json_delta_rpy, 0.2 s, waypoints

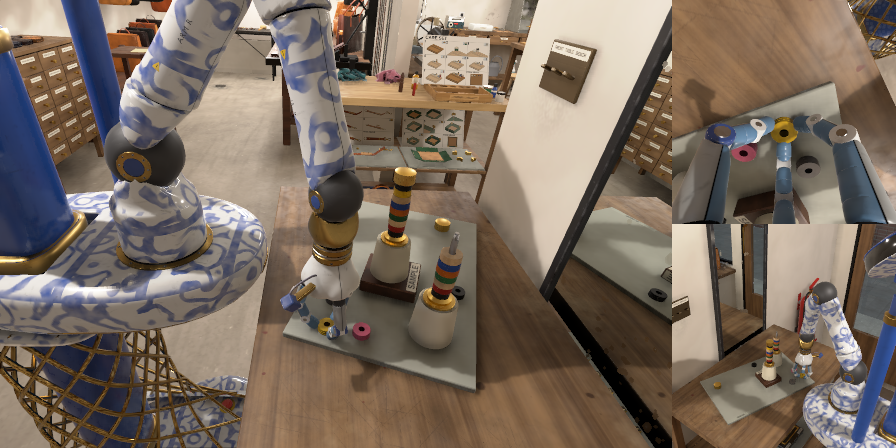R 350 -109 887, 0 1 -100, -34 94 1, 25, tips 0 -21 146, 18 10 146, -17 10 146. Base. Camera 323 -561 1382, 6 84 -54, 100 -3 6

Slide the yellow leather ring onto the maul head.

{"arm": {"position": {"x": 0.1, "y": 0.0, "z": 8.8}, "grip": 0.07, "thumb": {"thumb_x": 0.0, "thumb_y": 12.2, "thumb_z": -5.7}, "index": {"index_x": -15.8, "index_y": -8.9, "index_z": -8.8}, "middle": {"middle_x": 15.4, "middle_y": -8.6, "middle_z": -8.4}}, "base": {"forward": 0.1, "left": -0.2, "turn_left": 0.0}}
